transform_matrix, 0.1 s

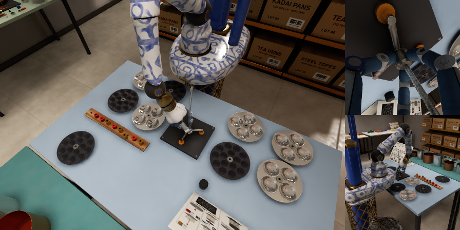R 410 160 839, -16 46 -87, -28 83 49, 22, tips 0 -20 145, 19 4 146, -14 12 147. Base. Camera 783 338 1515, -48 -33 -82, -53 85 -3
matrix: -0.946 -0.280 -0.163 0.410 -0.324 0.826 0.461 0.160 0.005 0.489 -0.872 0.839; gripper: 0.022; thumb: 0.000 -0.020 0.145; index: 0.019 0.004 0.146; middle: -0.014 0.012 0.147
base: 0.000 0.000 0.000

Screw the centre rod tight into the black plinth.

matrix: -0.992 -0.107 -0.073 0.409 -0.129 0.862 0.490 0.162 0.010 0.495 -0.869 0.837; gripper: 0.006; thumb: 0.000 -0.005 0.138; index: -0.009 0.000 0.132; middle: 0.005 -0.006 0.131
